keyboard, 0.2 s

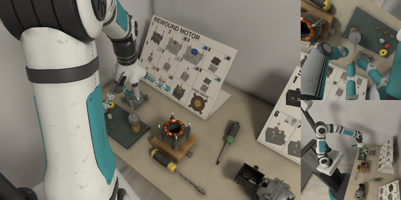R -95 606 601, 1 100 0, -38 0 92, 24, tips 0 -20 145, 113 -36 129, 12 16 146, -12 16 145, -112 -37 130. Base. Camera 817, -4 73 69, 100 6 0

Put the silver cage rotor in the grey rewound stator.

> a10 f5 w5 x4 thumb 0 6 -4 index -2 1 1 middle -3 -4 -3 ring 3 -4 -3 little 1 1 1
